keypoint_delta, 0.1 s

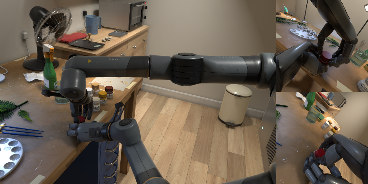R -173 513 767, 0 100 1, 9 -1 100, 29, tips 17 26 123, 26 71 125, 6 71 124, -14 66 121. L -169 548 765, -44 49 75, 88 7 47, 35, tips 17 -24 123, 26 -75 125, 6 -75 124, -14 -43 56. Camera 570, 4 44 90, 100 -9 0

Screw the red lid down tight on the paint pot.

R500499499501499515498500486t502521493i498485496m500493498r500500500 L499501500487498492513501506t505469489i499515497m500516495r500500500
